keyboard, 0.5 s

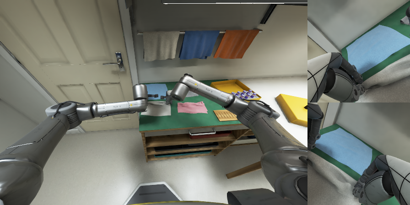R 102 546 525, -6 100 3, -2 -3 100, 0, tips 19 51 131, 19 63 136, 6 55 131, -11 56 131. L -60 545 531, 3 100 4, 10 3 -99, 0, tips 19 -51 131, 24 -63 136, 5 -60 133, -11 -57 131. Base. Head -4 45. Camera 564, 0 72 70, 100 0 0

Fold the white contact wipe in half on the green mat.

R> f1 s8 z11 thumb -5 -37 16 index 4 21 8 middle 1 10 5 ring 0 9 0 L> f1 s6 z13 thumb -5 39 15 index 3 -21 7 middle 0 -10 4 ring 0 -7 0
